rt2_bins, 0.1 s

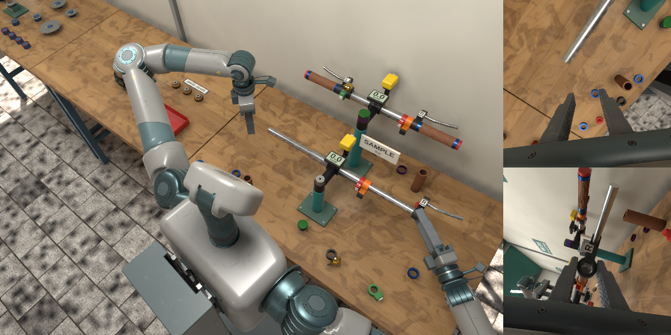R 575 -241 168, 48 87 11, 18 3 -98, 33. L 429 344 258, 1 0 -100, -61 -79 0, 44. Base. Camera -110 -372 1279, 34 47 -82, 73 -68 -9

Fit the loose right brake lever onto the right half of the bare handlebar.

0 128 130 128 128 128 128 254 128 128 128 128 128 128 168 128 128 128
